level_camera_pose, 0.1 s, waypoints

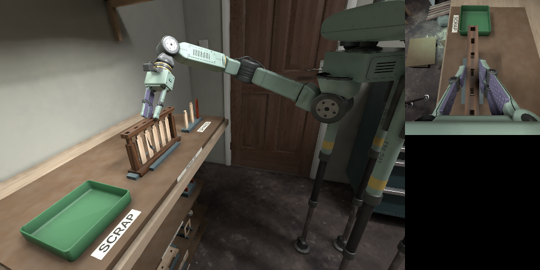R -184 194 604, -23 77 -60, -93 0 36, 27. Camera 370, -3 43 90, 100 7 0
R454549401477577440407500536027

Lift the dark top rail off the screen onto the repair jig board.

R461542399477577440407500536000
